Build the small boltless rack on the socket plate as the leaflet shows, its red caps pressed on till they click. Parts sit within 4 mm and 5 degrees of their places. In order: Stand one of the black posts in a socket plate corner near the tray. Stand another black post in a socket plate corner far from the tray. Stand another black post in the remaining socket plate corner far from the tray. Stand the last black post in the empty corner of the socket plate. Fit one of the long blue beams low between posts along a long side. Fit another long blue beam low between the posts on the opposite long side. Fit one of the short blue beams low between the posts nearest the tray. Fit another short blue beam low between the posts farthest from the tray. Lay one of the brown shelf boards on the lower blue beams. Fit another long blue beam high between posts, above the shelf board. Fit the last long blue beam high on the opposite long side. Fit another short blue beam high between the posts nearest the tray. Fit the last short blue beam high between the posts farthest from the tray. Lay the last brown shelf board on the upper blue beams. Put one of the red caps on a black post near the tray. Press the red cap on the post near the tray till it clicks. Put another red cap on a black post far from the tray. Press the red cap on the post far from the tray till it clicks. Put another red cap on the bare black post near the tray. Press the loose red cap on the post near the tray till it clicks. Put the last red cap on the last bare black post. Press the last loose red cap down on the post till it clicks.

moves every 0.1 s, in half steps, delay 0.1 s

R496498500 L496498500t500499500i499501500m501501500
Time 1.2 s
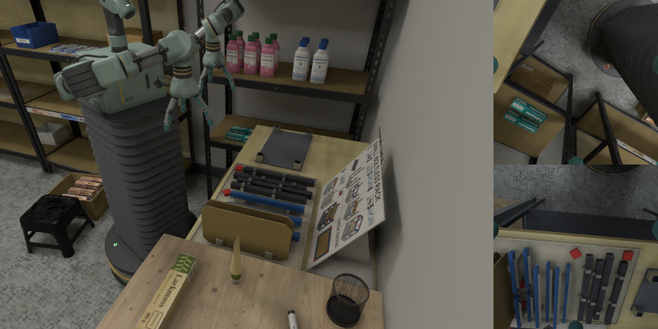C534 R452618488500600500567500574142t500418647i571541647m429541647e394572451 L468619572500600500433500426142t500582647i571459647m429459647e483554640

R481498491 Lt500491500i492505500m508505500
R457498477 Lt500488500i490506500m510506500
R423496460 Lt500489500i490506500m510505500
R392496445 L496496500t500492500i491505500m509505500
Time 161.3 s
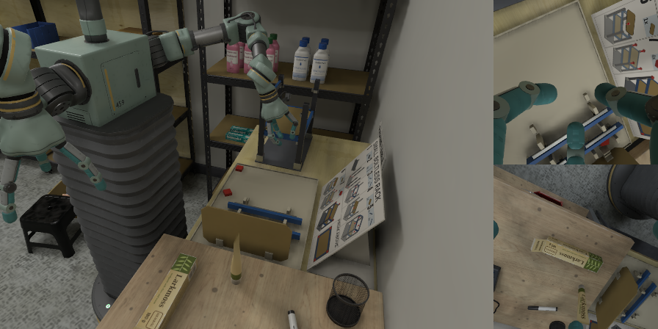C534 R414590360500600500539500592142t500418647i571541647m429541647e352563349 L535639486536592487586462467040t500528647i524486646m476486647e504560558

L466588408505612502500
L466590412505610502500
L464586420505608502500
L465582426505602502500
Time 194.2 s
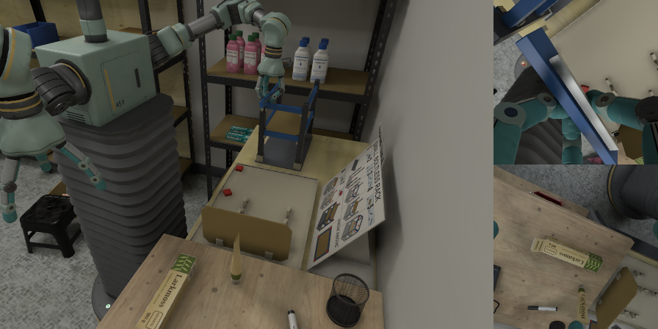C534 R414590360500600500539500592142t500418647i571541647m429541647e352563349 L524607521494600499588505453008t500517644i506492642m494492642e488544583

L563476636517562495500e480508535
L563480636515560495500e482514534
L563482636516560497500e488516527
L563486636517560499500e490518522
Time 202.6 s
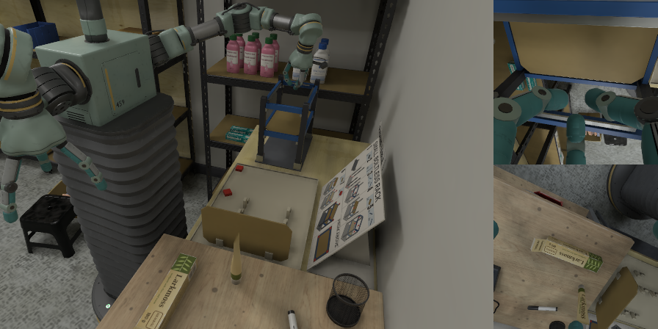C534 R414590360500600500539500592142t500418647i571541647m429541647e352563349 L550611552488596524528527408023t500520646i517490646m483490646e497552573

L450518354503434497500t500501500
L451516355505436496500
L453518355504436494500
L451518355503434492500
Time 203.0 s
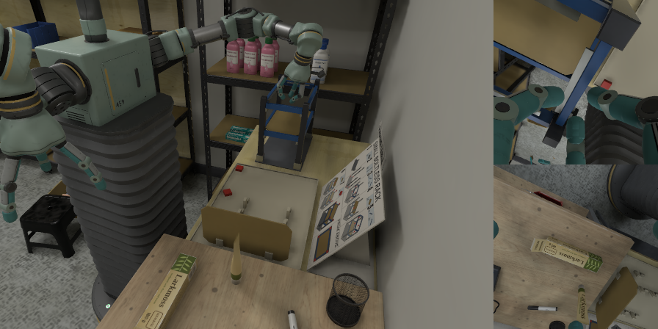C534 R414590360500600500539500592142t500418647i571541647m429541647e352563349 L542614526481596520562528427026t500521647i518490647m482490646e502556561

L449518356502434490500e525544423
L449518356502434490500
L448520357502434490500
L448520357502432490500
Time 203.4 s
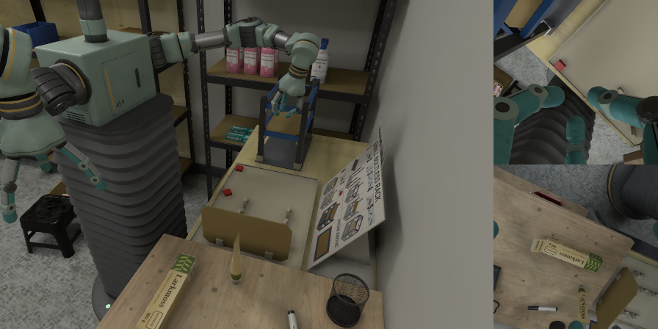C534 R414590360500600500539500592142t500418647i571541647m429541647e352563349 L533618499480597515587525457026t500521647i518490647m482490646e506563547

L448520357503432488500
L448520357503430488500
L448520357502430486500
L448520357502430486500e489548387
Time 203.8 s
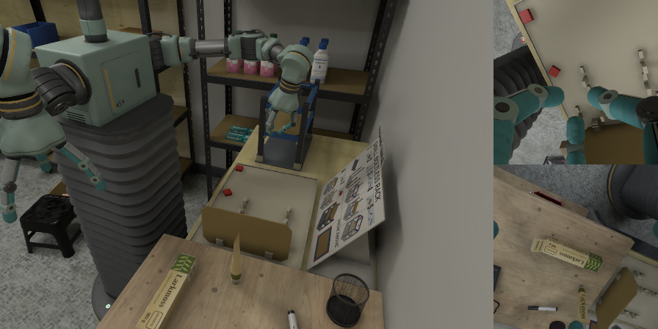C534 R414590360500600500539500592142t500418647i571541647m429541647e352563349 L524622472482598509598519497026t500521647i518490647m482490646e507571530

L446522358502430486500
L444524359502428486500
L447526360502424486500
L447530360500422485500
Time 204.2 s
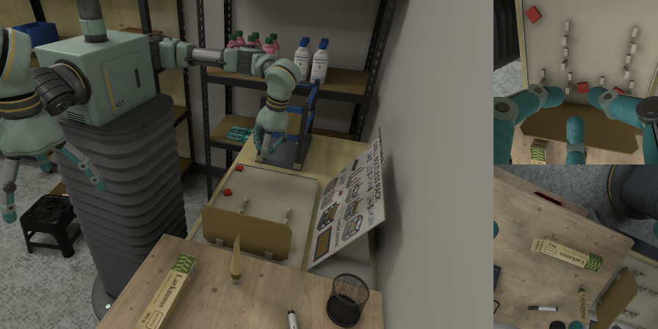C534 R414590360500600500539500592142t500418647i571541647m429541647e352563349 L515626446488599504591510540026t500521647i518490647m482490646e503578508

L446536362500420485500
L446544369500416485500e432524377
L450552378501416487500e423512381
L462556410499424487500e436514404
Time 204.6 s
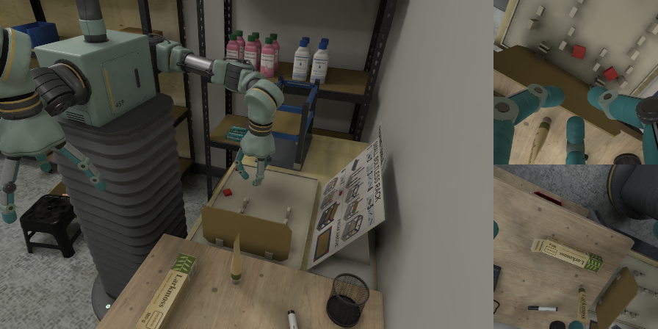C534 R414590360500600500539500592142t500418647i571541647m429541647e352563349 L506634420495600501561502579026t500521647i518490647m482490646e492582486

L475554443498438490500e452522436
L488536477498460495500e473522468
L496516495
L500502504
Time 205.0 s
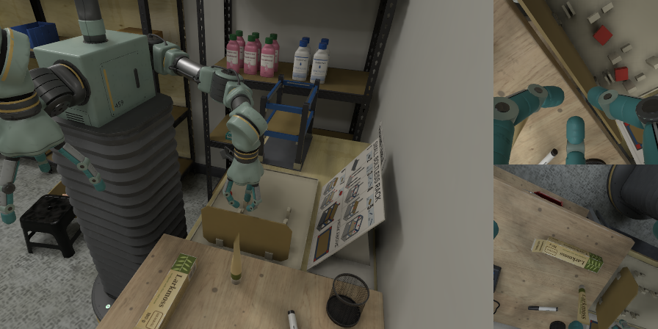C534 R413590360500600500539500592142t500418647i571541647m429541647e352562349 L502643409500600500530500595026t500521647i518490647m482490646e486586479

hold
hold
hold
hold
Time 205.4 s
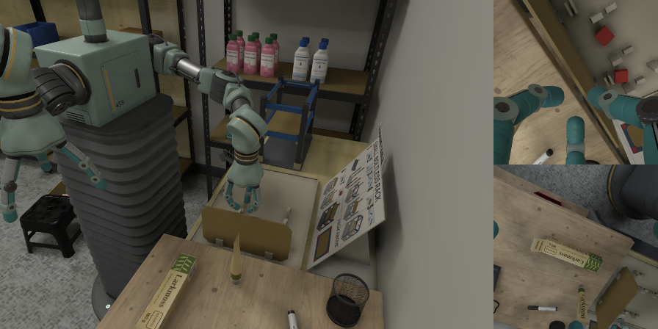C534 R414590360500600500539500592142t500418647i571541647m429541647e352563349 L502643410500600500530500595026t500521647i518490647m482490646e486586479

L498496505
L500496509
hold
hold
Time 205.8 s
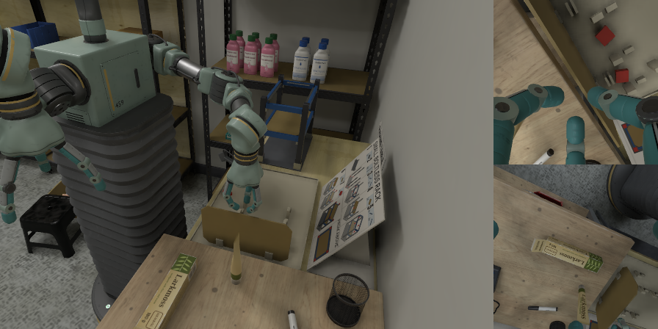C534 R413590360500600500539500592142t500418647i571541647m429541647e352563349 L502643410500600500530500595026t500521647i518490647m482490646e486586479

hold
hold
L498518501
L498536501
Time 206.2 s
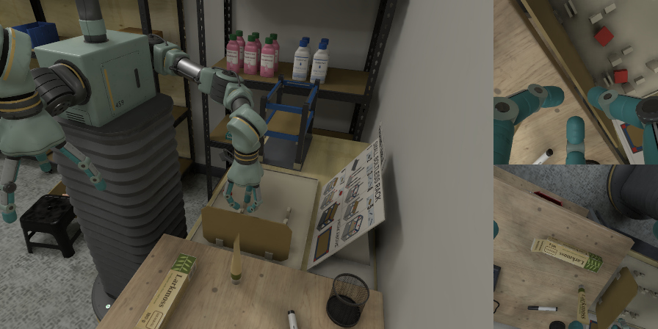C534 R414590360500600500539500592142t500418647i571541647m429541647e352563349 L502643410500600500530500595026t500521647i518490647m482490646e486586479

L498550501e485522485
L497550503
L497546503
L497542503
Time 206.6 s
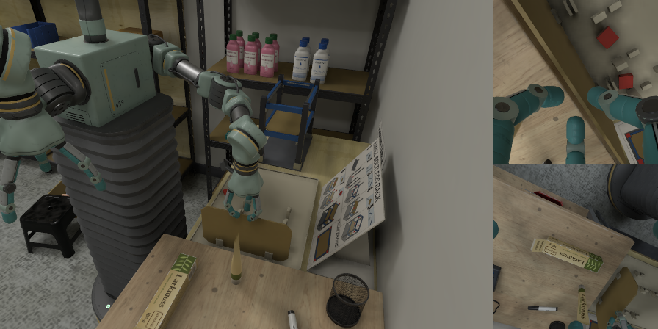C534 R414590360500600500539500592142t500418647i571541647m429541647e352562349 L502653410500600500530500595026t500521647i518490647m482490646e485591479

L497526503
L498512505
hold
Lt500496500i496502500m503502500
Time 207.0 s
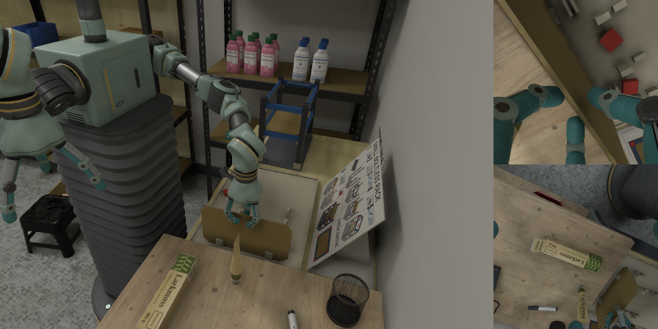C534 R414590360500600500539500592142t500418647i571541647m429541647e352562349 L502657410500600500530500595026t500521647i518490647m482490646e484593478

Lt500495500m504502500
Lt500495500i496502500m504502500
Lt500495500i495503500m504502500
Lt500495500m504502500
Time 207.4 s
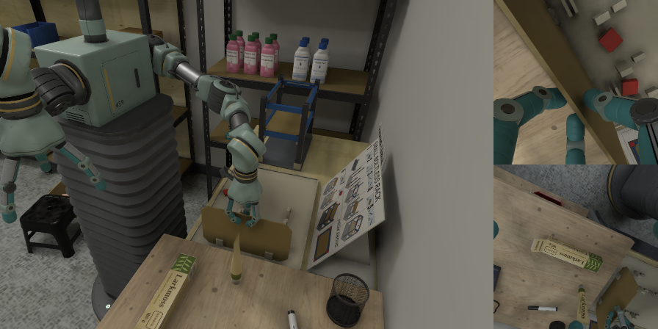C534 R414590360500600500539500592142t500418647i571541647m429541647e352562349 L502657410500600500530500595016t500516647i514492647m486492646e484593478

Lt500495500i495503500m504503500
Lt500496500i496502500m504503500
Lt500495498i494504497m506504497
Lt500488493i485509490m514509490
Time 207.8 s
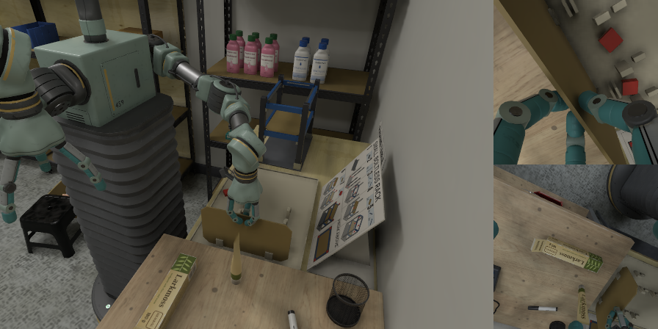C534 R414590360500600500539500592142t500418647i571541647m429541647e352562349 L502657410500600500530500595007t500511647i509494647m490494647e484593478

Lt500482488i478513483m521513484
Lt500483489i484512487m515511488
Lt500481488i483513486m517512487
hold
Li483514486m517513486
Lt500481488
hold
L497490503
L497468503
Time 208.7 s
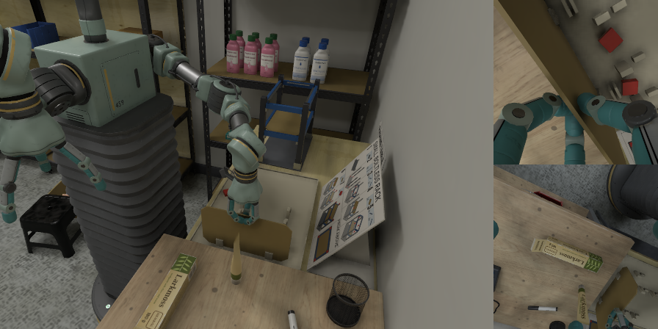C534 R414590360500600500539500592142t500418647i571541647m429541647e352562349 L502657410500600500530500595000t500510645i505496644m494495644e484593478

L498440505
L501410513i484515486m516514487
L507392525502502499500
L518386555506516499500
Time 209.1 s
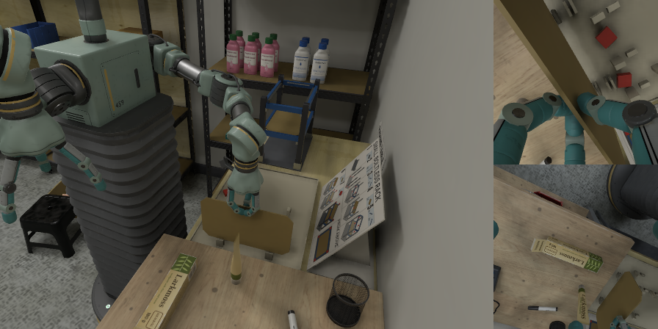C534 R414590360500600500539500592142t500418647i571541647m429541647e352562349 L502646410500600500530500595000t500510645i505496644m494496644e486588479

L530388583511530500500i485515486m519512485
L537398608515542500500
L541406617515546500500
L539414623515546500500i480513484
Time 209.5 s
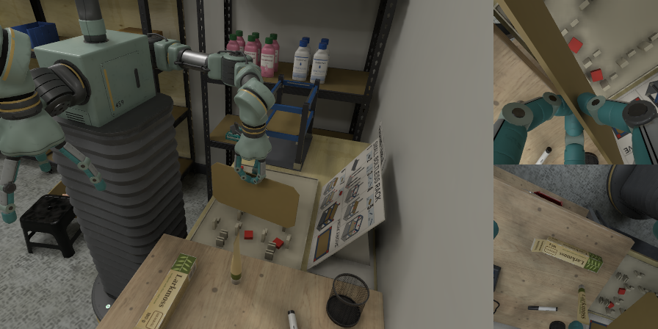C534 R414590360500600500539500592142t500418647i571541647m429541647e352562349 L509625427502600507550493586000t500510645i505496644m495495643e496570493

L540418625514546498500
L539420627514546496500
L537422628514544496500
L536424631511544495500
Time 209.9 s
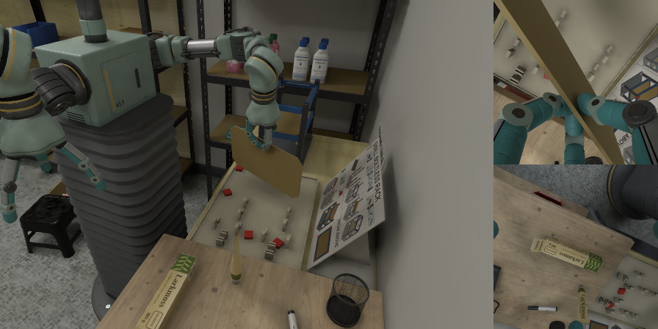C534 R414590360500600500539500592142t500418647i571541647m429541647e352563349 L516611449507599514572485568000t500510645i505495644m495495643e502557512

L537428632509544496500
L538430634507544495500e503448617
L536430635506544493500
L536432635505544491500
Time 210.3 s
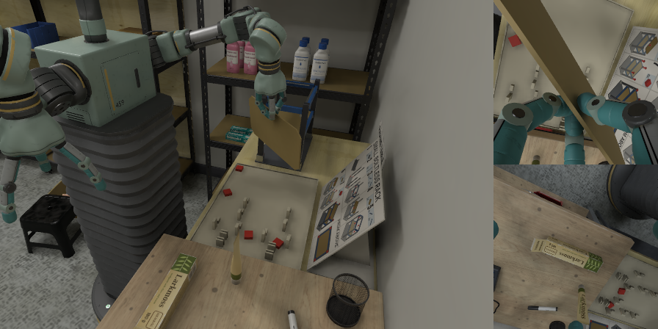C534 R414590360500600500539500592142t500418647i571541647m429541647e352563349 L524599473515598515587480545000t500510645i505495644m495495643e502547534

L534434636503542492500
L534436636502542490500
L533440639500542491500
L534442640500542489500
